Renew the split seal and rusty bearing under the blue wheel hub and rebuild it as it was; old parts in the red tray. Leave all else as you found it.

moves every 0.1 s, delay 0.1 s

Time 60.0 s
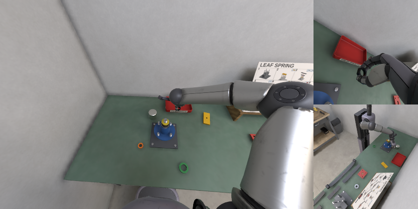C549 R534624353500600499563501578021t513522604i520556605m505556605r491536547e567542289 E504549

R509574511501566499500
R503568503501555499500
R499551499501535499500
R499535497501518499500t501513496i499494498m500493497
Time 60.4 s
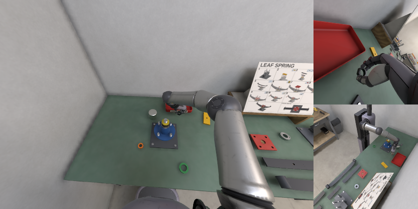C549 R539650359500600500600500505021t513522604i520555605m505556605r491536547e547571302 E504549

R499518498t500504499i499498499m500498499
Rt500499500i500501500m500501500
Rt500498500i500502500m500502500
Rt500497500i500503500m500503500
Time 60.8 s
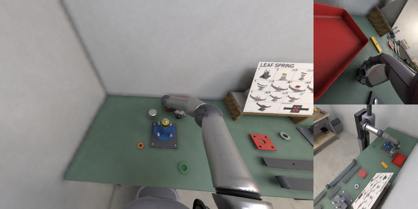C549 R539657359501600500600499495024t512521604i520557605m505557605r491536547e545575302 E504549

Rt500496500i500504500m500504500
Rt500493500i500507500m500507500r500499504
Rt500495500
Rr500499504
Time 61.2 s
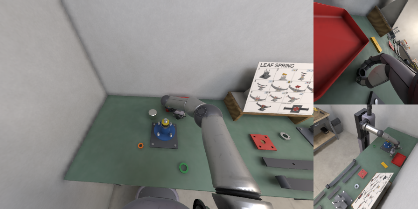C549 R539657359501600500600499495034t512516604i520562605m505563605r491536549e545575302 E504549

Rm500501500r501499504
Rr501499504
Rr500499504
hold
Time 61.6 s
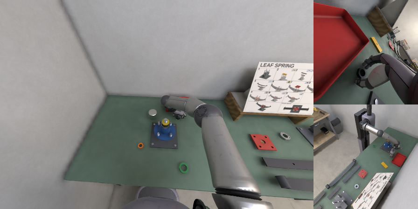C549 R539657359501600500600499495038t512514604i521564605m505565605r492534553e545575302 E504549

hold
R499489499
R499477499t500496500i499505500m500504500
R499458499500504500500t500492500i499508500m500507500
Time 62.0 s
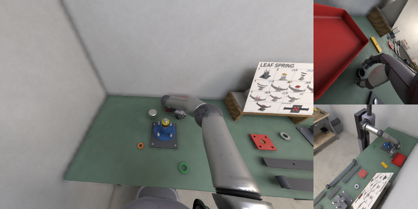C549 R539656359501600500600499495039t512514604i520565605m505565605r491534555e545575302 E504549

R499445498500508500500m500507500
R495433494500512500500i500504500
R489428487500515500500
R481429477500517500500
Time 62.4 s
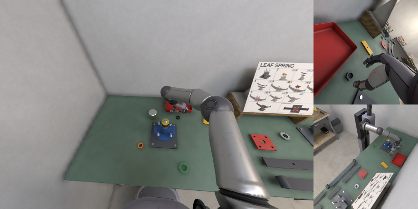C549 R537635358500600501599500484053t512506604i520572605m506572605r491534555e548561301 E504549

R474434467500517500500
R466443457500516500500
R460452450499516500500e493459485
R456460445499516500500e484456482
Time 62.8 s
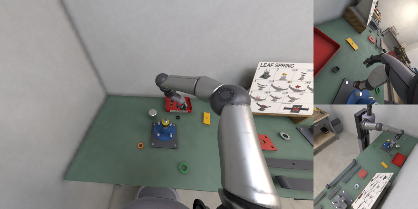C549 R528615346500600501594500466054t512506604i520572605m506573605r491534555e548548297 E504549

R455466444499516500500e482460482
R460477448499515500500
R467490457499513500500
R479506472499509500500
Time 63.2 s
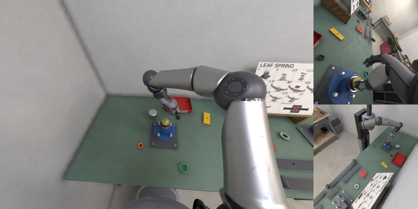C549 R515606329500600501587500450054t512506604i520572605m506573605r491534555e544537292 E504549

R488518486
R496525495
R499526499500501500500
R500525499
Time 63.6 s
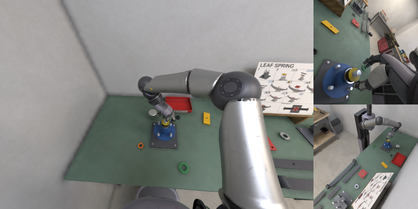C549 R512612325500600500584500446054t512506604i520572605m506573605r491534555e542538293 E504549

R499521499
R499515499
hold
hold
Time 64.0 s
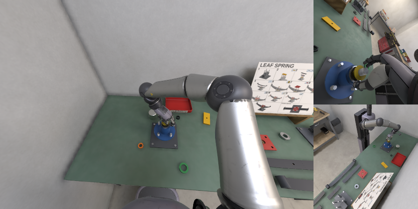C549 R512619325500600500584500446054t512506604i520572605m506573605r491534555e541542295 E504549

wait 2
R500501499t501506500i500491500m500492500
R500502499i500489500m500489500
R500503499t500506500i500495500m500490500
Rt500505500i500495500
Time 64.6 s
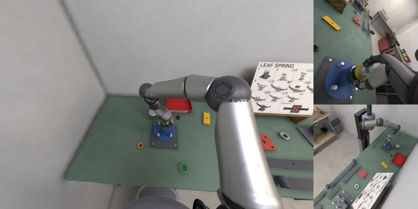C549 R512619325500600500584500446041t513511604i520564605m505565605r491534555e541543295 E504549

Rt500504500
Rt500504500i500497500m499500500
Rt500500501i500499500m500499500
Rt500505500i500498500m500497499r500500499
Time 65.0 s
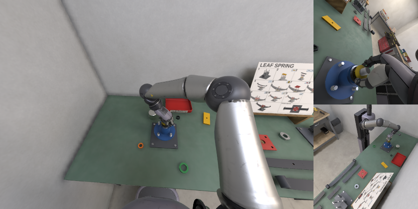C549 R512620325500600500584500446036t513514604i520562605m505563605r491534555e541543295 E504549

Rt501509498i500495499m500494498r500500497
Rt501512498i499494499m500493498
hold
Rt501513498i499492499m500492499r500500498
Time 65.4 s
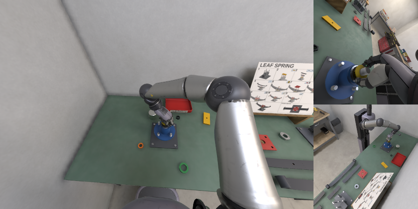C549 R512620325500600500584500446033t513515604i520561605m505561605r491534553e541543295 E504549

Rt500506499i500496499m500496499r500500499
Rt500499500i501500500m500501500r500500501
Rt500498500i500502500m500502500
Rt500497500i500503500m500503500
Rt500497500i500504500m500504500
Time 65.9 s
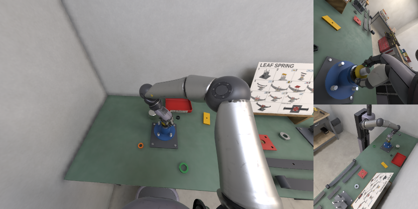C549 R512620325500600500584500446036t512513604i520562605m505563605r491534553e541543295 E504549

Rt500496500i500506500m500505500
Rt500498500r500500501
Rm500503500r500500502
hold
